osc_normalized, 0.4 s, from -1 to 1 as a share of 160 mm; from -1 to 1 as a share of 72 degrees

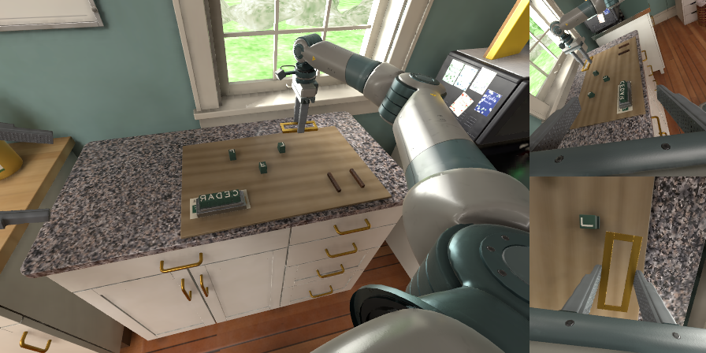R 691 -563 73, 0 0 -100, 90 -43 0, 54. L 527 101 299, -3 -89 -46, -92 21 -34, 128. Base. Camera 125 -45 548, 60 -39 -70, -54 -84 0

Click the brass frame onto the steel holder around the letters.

[-0.205, 0.497, 0.087, -0.001, 0.002, 0.019, 0.32, 0.000, 0.000, 0.000, 0.000, 0.000, 0.000, -1.00, 0.000, 0.000, 0.000]
